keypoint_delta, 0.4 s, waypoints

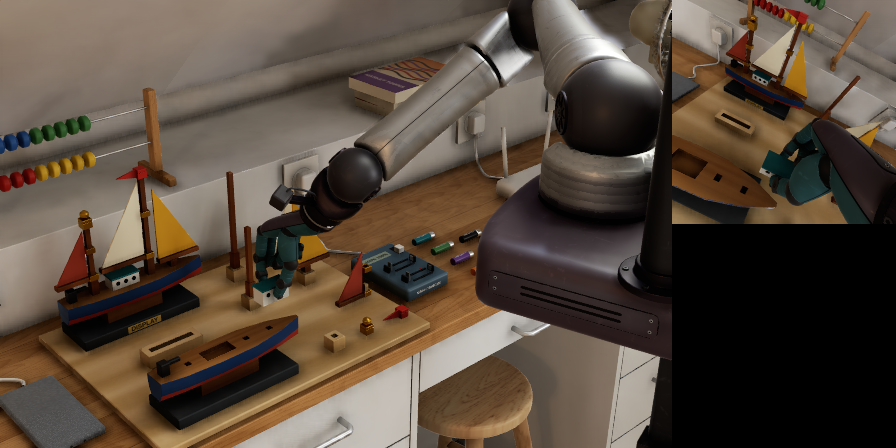R -104 763 1331, -20 97 -17, -65 0 76, 11, tips 15 27 124, 15 63 126, 6 44 72, -10 41 64, -22 39 58. Base. Camera 891, 0 45 90, 100 1 0

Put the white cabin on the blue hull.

R437499408498501502503501495t500503500i500498499m500500500r500500500l500500500 B500500500
